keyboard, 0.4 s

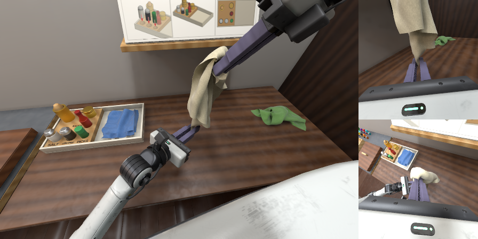R 95 147 284, -49 82 30, 82 33 46, 2. L 59 393 305, 64 26 72, 75 0 -66, 11. Base. Head -19 49. Camera 1302, 0 75 66, 100 0 0

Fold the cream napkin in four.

R> x2 L> x2
